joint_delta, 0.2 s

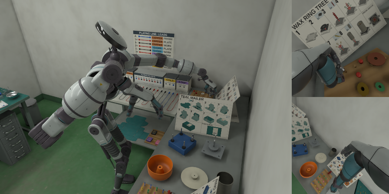R joints 123 111 -63 123 100 -92 14, 348 -579 574, 1 0 -100, 100 0 1, 119, tips 21 -14 152, 30 130 154, 6 130 155. L joints 87 48 -90 46 112 -38 -35, 885 534 57, 1 0 -100, -94 35 0, 3, tips 24 -40 132, 27 -73 135, 9 -54 86. Torso joints 524. Base. Camera 460 -1360 1127, -11 86 -51, 99 11 -3

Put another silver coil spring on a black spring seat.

R499500499500499501500500t500500500i500500500m500500500 L540524482543479480542497t501495498i501504498m500500496
